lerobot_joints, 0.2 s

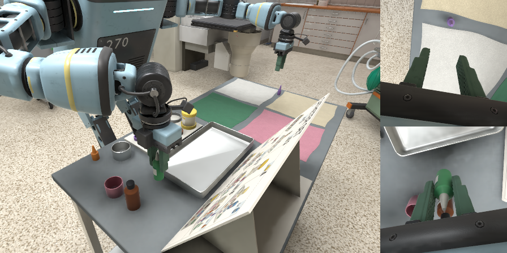R joints 103 48 -87 96 81 -84 -41, 526 -269 96, 0 1 -100, 100 -1 0, 25. L joints 107 69 -86 70 89 -84 1, 515 576 135, 0 0 -100, -1 -100 0, 40. Torso joints 412. Base. Camera 837 -552 472, -51 67 -54, 78 62 3
{"right_j1.pos": 103.0, "right_j2.pos": 47.8, "right_j3.pos": -87.0, "right_j4.pos": 95.9, "right_j5.pos": 80.9, "right_j6.pos": -84.2, "right_j7.pos": -41.1, "right_grip.pos": 23, "left_j1.pos": 107.2, "left_j2.pos": 69.1, "left_j3.pos": -86.4, "left_j4.pos": 70.2, "left_j5.pos": 88.7, "left_j6.pos": -84.2, "left_j7.pos": 0.7, "left_grip.pos": 36, "t1.pos": 412.1, "forward.pos": 0.0, "left.pos": 0.0, "turn_left.pos": 0.0}

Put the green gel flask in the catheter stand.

{"right_j1.pos": 103.7, "right_j2.pos": 48.6, "right_j3.pos": -87.5, "right_j4.pos": 103.1, "right_j5.pos": 81.0, "right_j6.pos": -85.3, "right_j7.pos": -34.8, "right_grip.pos": 20, "left_j1.pos": 107.3, "left_j2.pos": 69.1, "left_j3.pos": -86.4, "left_j4.pos": 70.3, "left_j5.pos": 88.6, "left_j6.pos": -84.4, "left_j7.pos": 0.8, "left_grip.pos": 36, "t1.pos": 411.3, "forward.pos": 0.0, "left.pos": 0.0, "turn_left.pos": 0.0}
